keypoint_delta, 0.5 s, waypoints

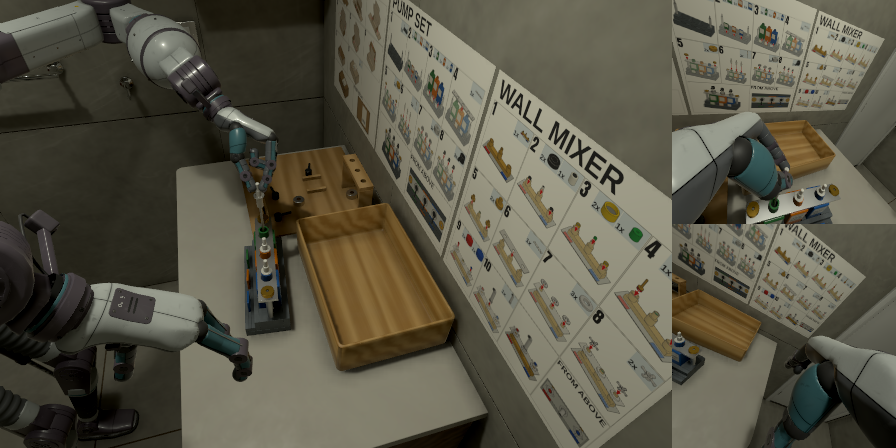R -183 501 264, 1 100 0, 99 -1 12, 119, tips 21 -14 152, 30 130 154, 6 130 154. L -154 558 708, 8 74 -67, -99 -4 -17, 0, tips 21 -47 153, 25 -69 155, 9 -56 78. Camera 1711, 2 69 72, 100 -2 0

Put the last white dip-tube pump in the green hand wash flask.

R500500500t500500500i500500500m500500500 L501563500499499500499499500t504483494i503516494m500500500
